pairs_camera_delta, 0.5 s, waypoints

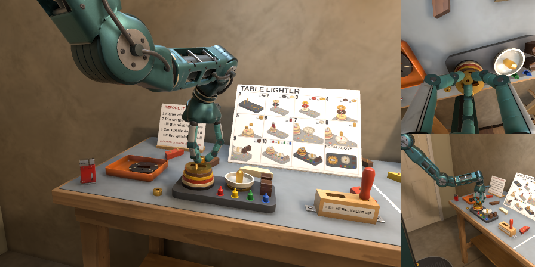R 1 61 654, -1 98 18, 53 16 -83, 17, tips 0 -18 151, 14 8 151, -14 8 151. Base. Camera 300, 4 -97 -24

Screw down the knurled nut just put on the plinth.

position x=+0 y=-1 z=+1 rotation rx=-1.2 ry=+42.3 rz=+9.9 grip=-15 thumb thumb_x=+0 thumb_y=+8 thumb_z=-4 index index_x=-11 index_y=-6 index_z=-6 middle middle_x=+12 middle_y=-7 middle_z=-7
